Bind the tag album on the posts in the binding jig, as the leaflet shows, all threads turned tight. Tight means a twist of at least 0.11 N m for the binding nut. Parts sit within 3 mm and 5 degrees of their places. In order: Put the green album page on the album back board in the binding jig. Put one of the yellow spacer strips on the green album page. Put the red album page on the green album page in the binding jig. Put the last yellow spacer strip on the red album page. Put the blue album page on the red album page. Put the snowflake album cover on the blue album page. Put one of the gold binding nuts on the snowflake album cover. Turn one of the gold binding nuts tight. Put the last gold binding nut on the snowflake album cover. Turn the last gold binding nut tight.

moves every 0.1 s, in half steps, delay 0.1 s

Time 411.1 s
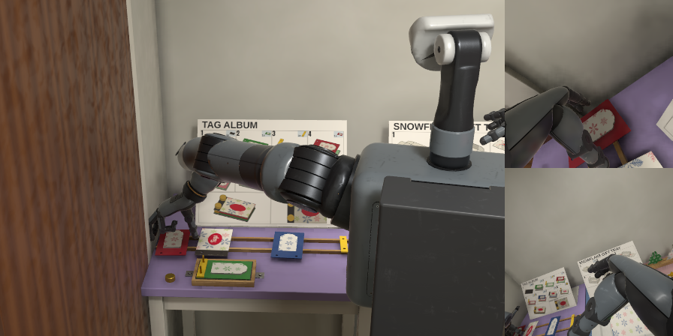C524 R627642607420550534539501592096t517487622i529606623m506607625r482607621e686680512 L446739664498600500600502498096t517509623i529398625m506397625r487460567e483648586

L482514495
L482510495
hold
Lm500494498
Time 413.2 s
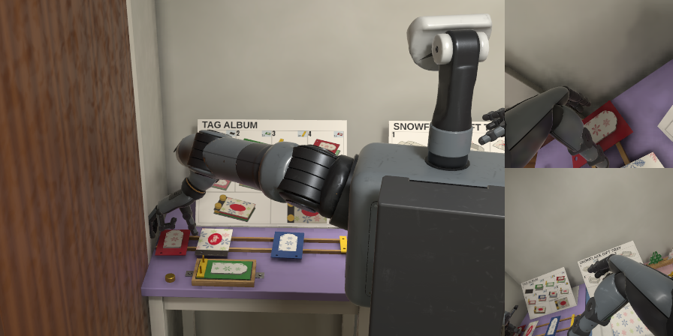C524 R626643607420551533539501592096t517487622i529606623m506607625r482607621e686680512 L447736663500600500600500498095t516510623i529399625m506396625r487460567e479645585

hold
Lm500489496
hold
Lm500490496
hold
Lm500491497
hold
L482502498
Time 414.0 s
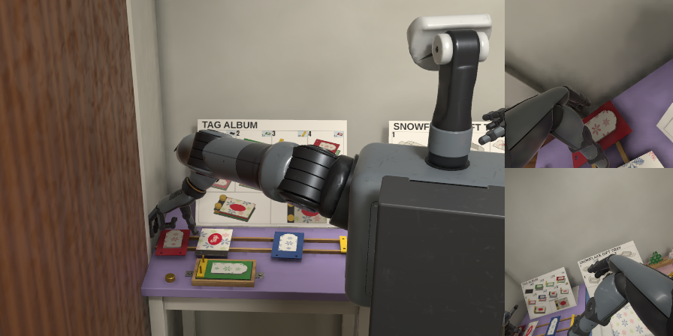C524 R626643607420551533539501592096t517487622i529606623m506607625r482607621e686680512 L447736664500600500600500498096t516509623i529399625m506395624r487460567e479645585

L481508496m500492497
L478516497499502502500
L476522496
L476526496m500492498
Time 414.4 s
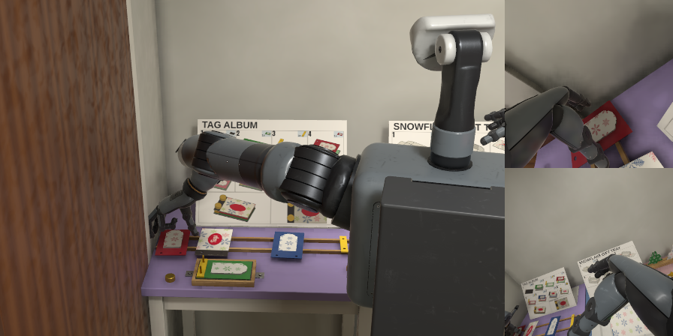C524 R627643607420550534539501592096t517487622i529606623m506607625r482607621e686680512 L447737664497600500600503498095t517509623i529399625m506396624r487460567e481647586

L476526496
R491498503 L475522495
R491498503 L476516493m500492498
L476512493499500494500
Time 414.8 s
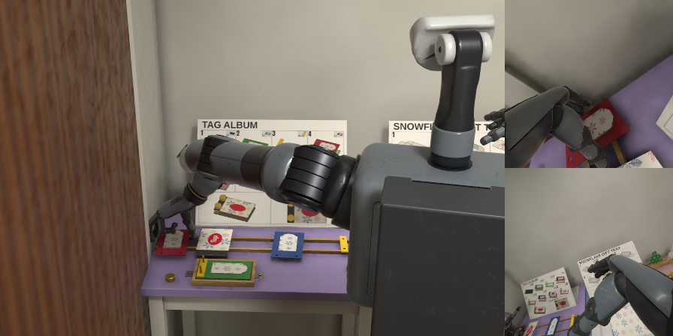C524 R627643607420550534539501592096t517487622i529606623m506607625r482607621e687680512 L446740664496600501600504498095t517509623i529399625m506397624r487460567e483649586

hold
Lm500491498
hold
L477508494t500497501i500501499m500499499
L477498494t500495501i500503500m500504500
